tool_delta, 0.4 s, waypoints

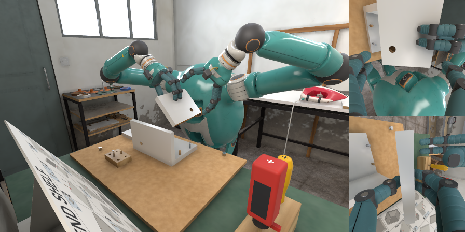R -5 148 625, 55 70 -45, 51 -71 -49, 12, tips 0 -14 145, 12 14 146, -12 14 146. L 69 134 618, -54 71 46, -54 -71 45, 120, tips 0 69 145, 12 -68 146, -12 -68 147. Base. Camera 391, -1 32 95, 100 3 0

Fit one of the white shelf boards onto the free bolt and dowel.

R504501498500500500489t500527486i500478490m500479490 L497502500500500500499t500500500i500500500m500500500 B468476576
